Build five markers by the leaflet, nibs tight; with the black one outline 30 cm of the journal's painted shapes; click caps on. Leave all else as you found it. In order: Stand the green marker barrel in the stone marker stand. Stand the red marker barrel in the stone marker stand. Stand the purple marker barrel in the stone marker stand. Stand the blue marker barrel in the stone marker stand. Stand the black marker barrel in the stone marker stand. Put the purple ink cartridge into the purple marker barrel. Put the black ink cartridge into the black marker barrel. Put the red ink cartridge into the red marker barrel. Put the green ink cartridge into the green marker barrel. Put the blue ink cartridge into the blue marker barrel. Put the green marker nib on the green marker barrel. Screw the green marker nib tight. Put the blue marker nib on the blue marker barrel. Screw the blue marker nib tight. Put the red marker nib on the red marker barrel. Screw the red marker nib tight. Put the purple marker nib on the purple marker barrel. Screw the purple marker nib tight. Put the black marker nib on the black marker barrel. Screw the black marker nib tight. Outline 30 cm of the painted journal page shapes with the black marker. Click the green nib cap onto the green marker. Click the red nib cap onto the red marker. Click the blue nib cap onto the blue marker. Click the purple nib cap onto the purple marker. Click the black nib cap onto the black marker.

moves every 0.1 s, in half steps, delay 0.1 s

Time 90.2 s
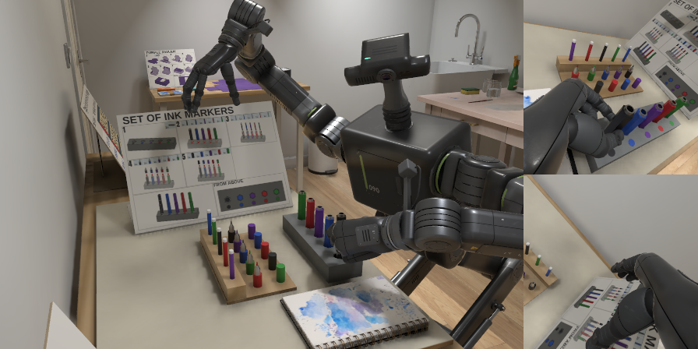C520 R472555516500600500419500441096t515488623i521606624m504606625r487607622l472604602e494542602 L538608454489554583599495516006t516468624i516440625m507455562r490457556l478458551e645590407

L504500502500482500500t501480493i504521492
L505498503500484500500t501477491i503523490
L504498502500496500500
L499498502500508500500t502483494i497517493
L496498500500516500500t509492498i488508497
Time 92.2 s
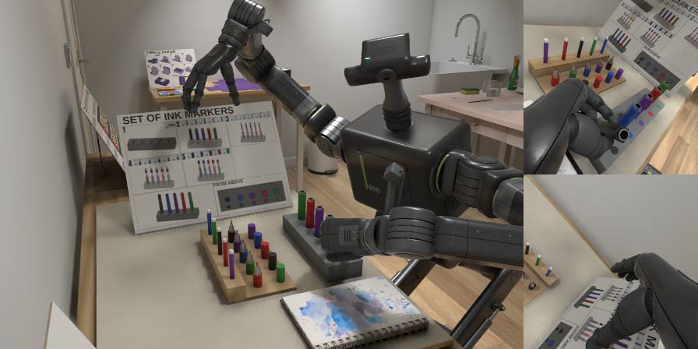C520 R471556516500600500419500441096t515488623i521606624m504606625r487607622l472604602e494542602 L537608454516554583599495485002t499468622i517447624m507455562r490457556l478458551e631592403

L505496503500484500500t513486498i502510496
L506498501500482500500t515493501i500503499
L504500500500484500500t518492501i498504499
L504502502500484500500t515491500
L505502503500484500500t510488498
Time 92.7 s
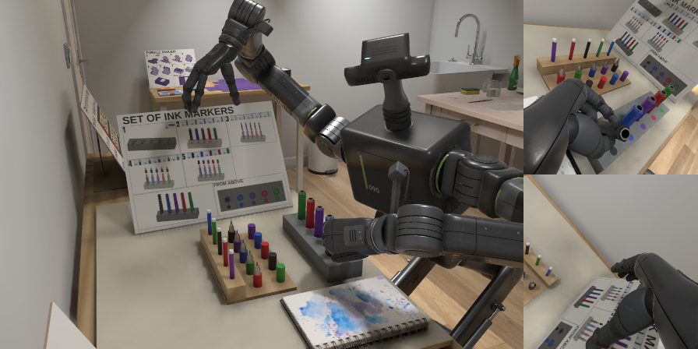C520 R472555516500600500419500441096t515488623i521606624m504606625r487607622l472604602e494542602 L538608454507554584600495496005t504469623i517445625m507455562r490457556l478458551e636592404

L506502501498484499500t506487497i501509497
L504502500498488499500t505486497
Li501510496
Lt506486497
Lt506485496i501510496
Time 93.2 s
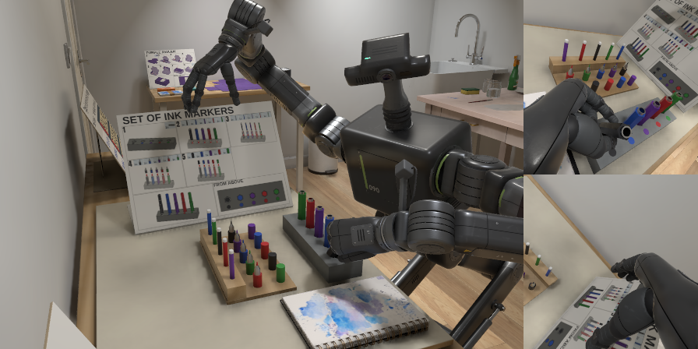C520 R472555516500600500419500441096t515488623i521606624m504606625r487607622l472604602e494542602 L538608454497554584600495507005t504470624i517445625m507455562r490457556l478458551e641591405

hold
L502496501500500500500t506483496i502511496
L501490503502502501500t506481495i502512495
L501490503t506480495i502513495
L501492503503502504500t508487498i501509497
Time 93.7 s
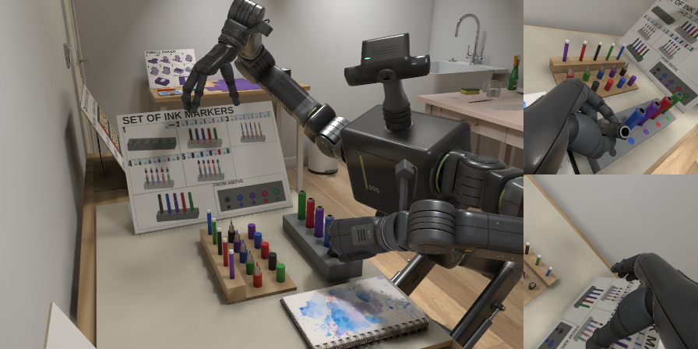C520 R471556516500600500419500441096t515488623i521606624m504606625r487607622l472604602e494542602 L538608454497554584600495506004t502469623i517446625m507455562r490457556l478458551e641591405

L501496503503502504500t510492499i500504498
L502498501m500501501r500501501
Lt509493499i500505498m500501502l500500501
Lt505491499i501508498m500501503r500501502l500501502
Lt503488497i502512496m500500501r500500501l500500501
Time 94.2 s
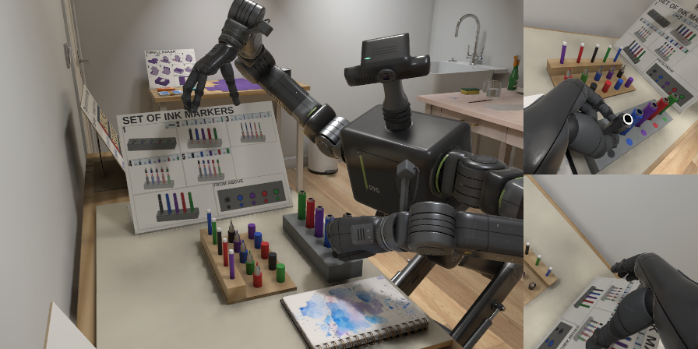C520 R472555516500600500419500441096t515488623i521606624m504606625r487607622l472604602e494542602 L538607454498552585600497505006t508469624i516442625m507455563r490457556l478458551e641592405

L501498503
L501498503492498493500i502511496m500499498r500499499l500499499
L500498504485496482500t503489498i502510497
L498498504479496477500
L496498503479496477500r500500499
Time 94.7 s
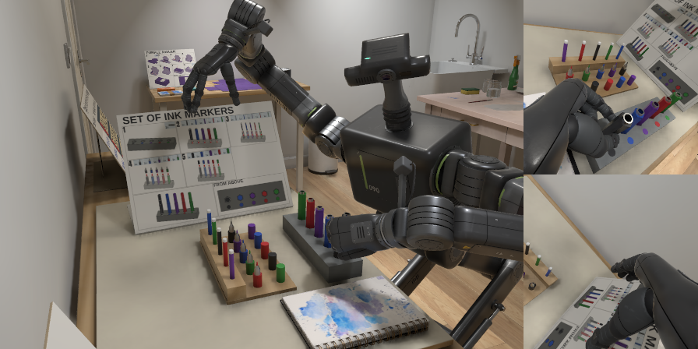C520 R472555516500600500419500441096t515488623i521606624m504606625r487607622l472604602e494542602 L538607454499556583599492506005t508469624i517443625m507455563r490457557l478458552e639590405

L496498503479496477500t504490498i501509497
L496498503480494478500t504491498i500508498l501500500
L499500502486496483500t504492498i500506498m500501501r500500501l501501501
L501504503t504493498m500501502r500501502
L502506501t504494499i501506498m500501503l501501502
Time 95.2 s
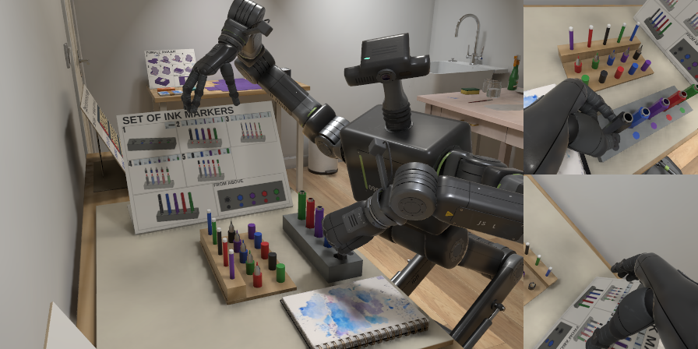C520 R471556516500600500419500441096t515488623i521606624m504606625r487607622l472604602e494542602 L537608454508568573596475513006t509469625i516442626m507455563r490457556l478458551e632585404

L504508502m500500503r500501502
L502508501t501490498i501509497
L502508501t499486496i502513495m500500499r500500499
L502510501t498485496i502514495m500500498r499499498l500499499
L502498501t499484495i502515494m500500497l500499498
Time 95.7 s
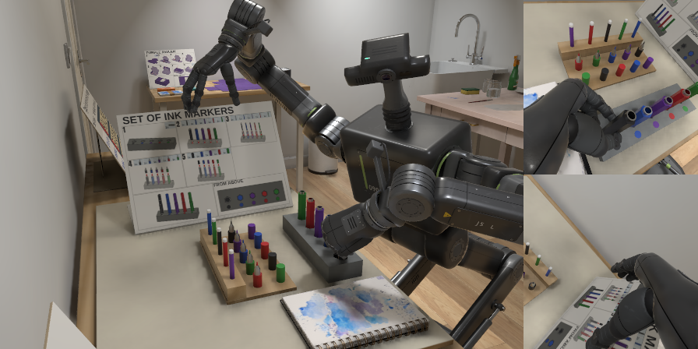C520 R471556516500600500419500441096t515488623i521606624m504606625r487607622l472604602e494542602 L537609454509568572596474513005t511470625i517443625m507456566r490458559l479459553e632585404

Lt500483494i502515494r500499498
Lt501483495
Lm500499499l500500499
hold
L501498503
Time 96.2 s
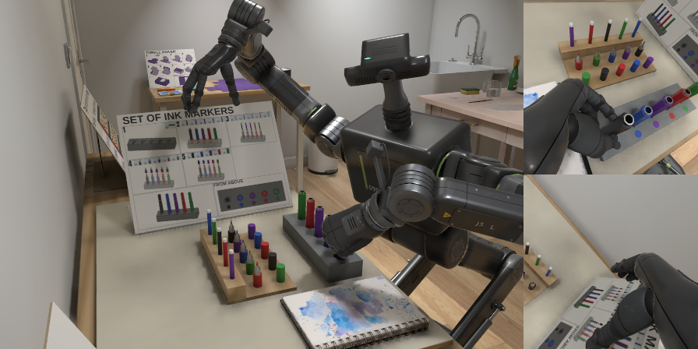C520 R471556516500600500419500441096t515488623i521606624m504606625r487607622l472604602e494542602 L537609454509568572596474513003t505468623i519444625m507455563r490457556l478458551e632585404

Lt503483495i500516494
L501492503500498500500
L501486503504496497500i501516493
L500488504509494496500t507487497i502513495
L499494506513490493500t511493500i501506498
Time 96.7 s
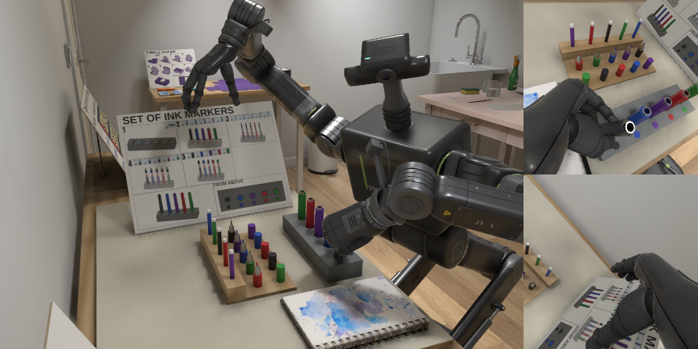C520 R471556516500600500419500441096t515488623i521606624m504606625r487607622l472604602e494542602 L537608454508568573595473514002t501467622i516445625m507455563r490457556l478458551e632585404

L500500504513490493500t512495501i500503499m500501501l501500501
L502500505509494496500t511494500i500503499m500501502r500501502
L501500503505498498500t507493499m500501503l501501502
Li500505499m499501503r500501503l500501502
Ll500501502
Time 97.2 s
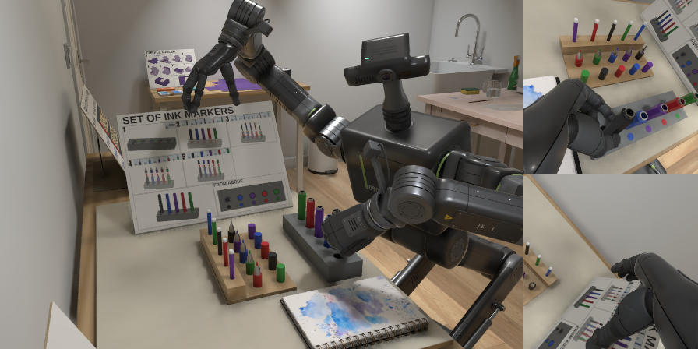C520 R471555516500600500419500441096t515488623i521606624m504606625r487607622l472604602e494542602 L537608455507561579593468517006t510470625i516442626m507456565r490458558l479459552e632586404

Li501506498m500500502
hold
Lt501490497i502511496
Lt499485496i502516494m500500499
Lt499483495i503518493m500500497r499499498l500499498
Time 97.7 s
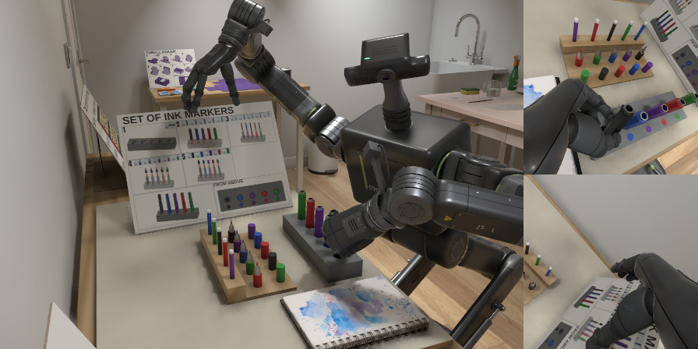C520 R471555516500600500419500441096t515488623i521606624m504606625r487607622l472604602e494542602 L537608455507561579593467517006t510470624i516442626m507456567r490458559l478460554e632586404

Lt500483495
Lm500500497r500499497
Li500514494m500499498l500499499
hold
hold
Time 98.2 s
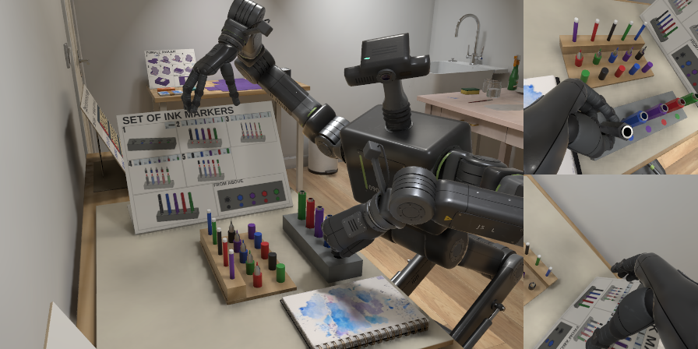C520 R471555516500600500419500441096t515488623i521606624m504606625r487607622l472604602e494542602 L537608455507561579593468517001t501467623i519446625m507456564r490457557l478459552e632586404

L502498501499496497500
L501498503501494494500
L501498503501492489500
L499498502501488487500
L499498502501486485500
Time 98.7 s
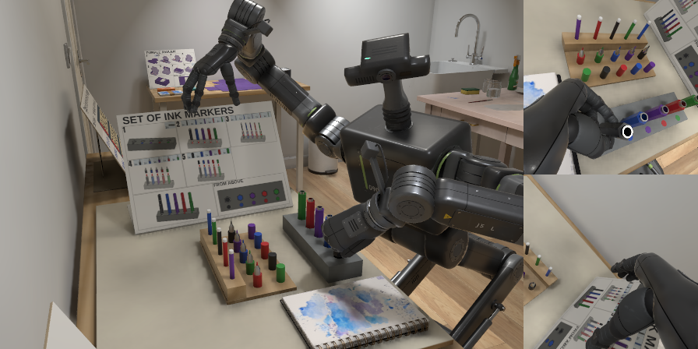C520 R471555516500600500419500441096t515488623i521606624m504606625r487607622l472604602e494542602 L537608455506560580591464520002t500468623i516446624m507455563r490457556l478458552e632585404

L499498502502486483500
L501500503502486483500
L499498502501488485500
L501498503501492489500
L501498503501494494500
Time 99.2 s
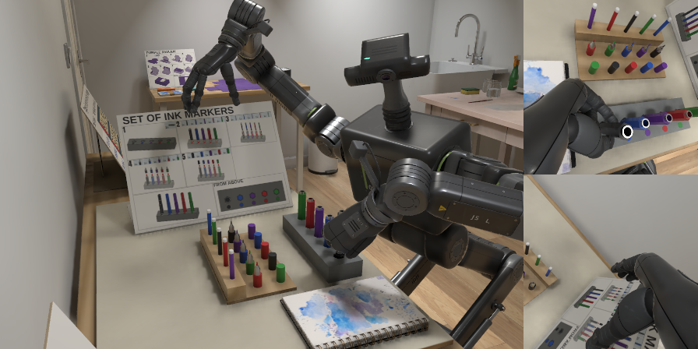C520 R471556516500600500419500441096t515488623i521606624m504606625r487607622l472604602e494542602 L536608455505558582582451530002t500468623i516446624m507455563r490457556l478458552e630583404

hold
hold
hold
L500498500502502501500
L497500501506504506500
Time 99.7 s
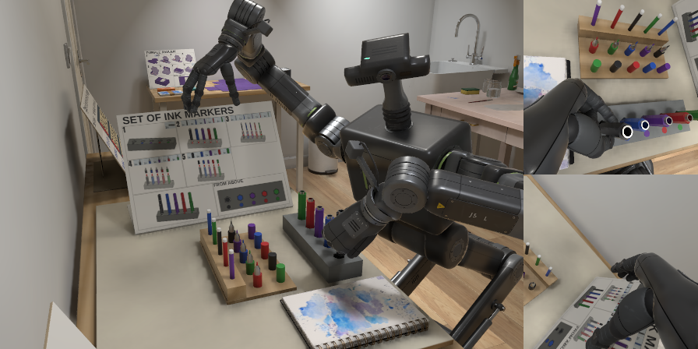C520 R471555516500600500419500441096t515488623i521606624m504606625r487607622l472604602e494542602 L536608455504557582580449531002t500468623i516446624m507455563r490457556l478458552e630583404

L497502501507504508500
L499504502504504505500
L502504501
L501506503
L502506501
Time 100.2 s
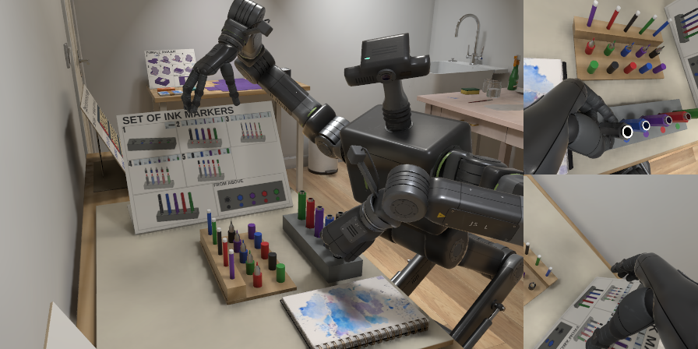C520 R471556516500600500419500441096t515488623i521606624m504606625r487607622l472604602e494542602 L536609455505554584582450527002t500468623i516446624m507455563r490457556l478458552e630585403

L502506501
L502506501
L501508503
L502508501
L502510501
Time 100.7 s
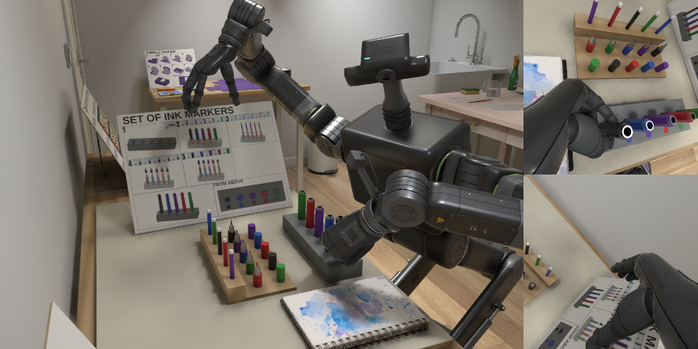C520 R471555516500600500419500441096t515488623i521606624m504606625r487607622l472604602e494542602 L536611455505554584582450527002t500468623i516446624m507455563r490457556l478458552e630586403

L502510501
L501510503
L501510503
L502510501
L502506501
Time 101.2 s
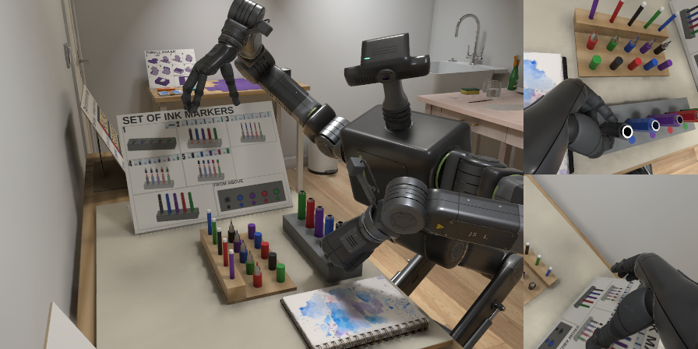C520 R471556516500600500419500441096t515488623i521606624m504606625r487607622l472604602e494542602 L536614455505554584582450527002t500468623i516446624m507455563r490457556l478458552e630587403

hold
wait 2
Lt504492499i501507498
Lt500499500i500501500
Lt500501500i500499500
Lt501502500i500499500
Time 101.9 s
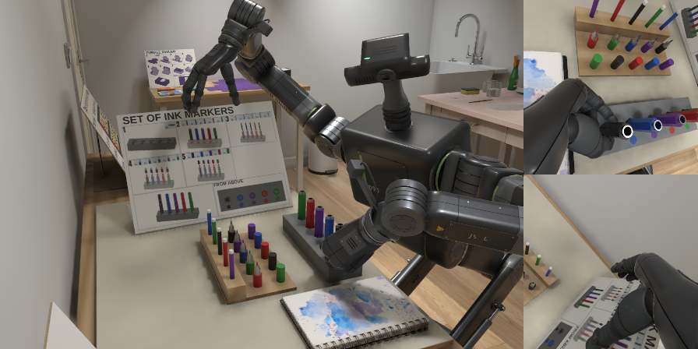C520 R471556516500600500419500441096t515488623i521606624m504606625r487607622l472604602e494542602 L536615455505554584582450527003t500469623i516445625m507455563r490457556l478458552e631587403

Lt501502500i500498500
Lt501503500i499497500
Lt507507501i499489500m500502503r500501502l501502502
Lt511505501i499489500m500501503r500503504l500501503
Lt511502501m500501507r500502506l501502505
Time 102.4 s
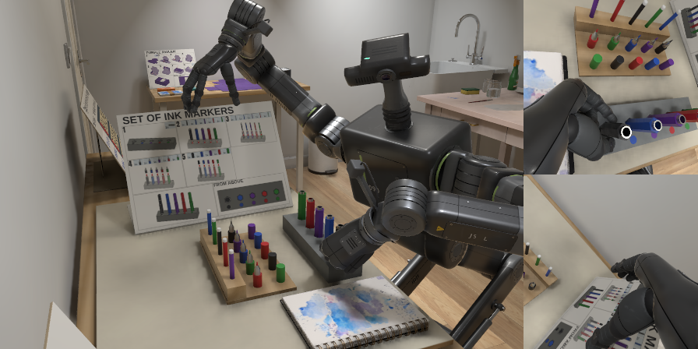C520 R471556516500600500419500441096t515488623i521606624m504606625r487607622l472604602e494542602 L536615455505554584582450527010t501473623i516441625m507455564r490457557l478458552e631587403

L500498500t508499501r500501504
L500496491t505499500
L500492479t504499500m499500502r500500502l500500502e502492501
L500484470499498506500m499500502r500500502
L499476465498498512500t503497500l500500502
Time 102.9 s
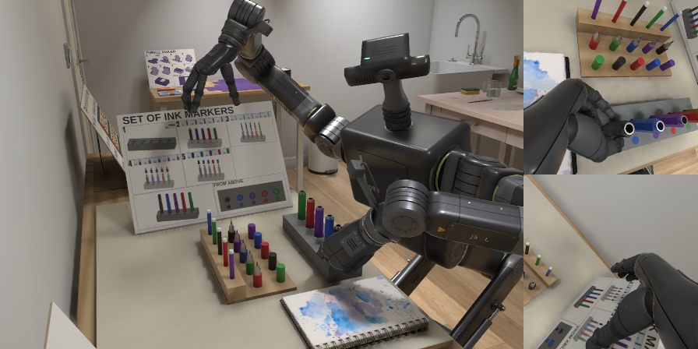C520 R471556516500600500419500441096t515488623i521606624m504606625r487607622l472604602e494542602 L536615453505554584582450527017t513477624i515432625m507457571r490460563l479460557e631587403

L500470470496500520500m500500502r500500502
L504464480494500528500m500500502r500500502
L506460494493500533500t499500500m500500502l500501501
L505458503494498536500
L504458509494498536500
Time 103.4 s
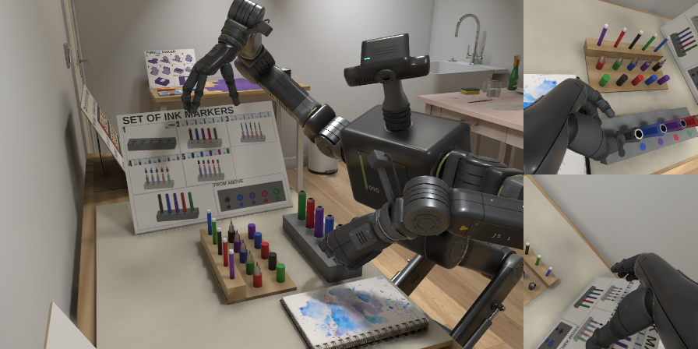C520 R471556516500600500419500441096t515488623i521606624m504606625r487607622l472604602e494542602 L535607447494557582590468529015t516474624i515431625m506457573r490460566l478461559e638587405

L504460514493498533500
L504466514494500528500
L505472512495500525500
L502476508498500517500
L502478505499500511500
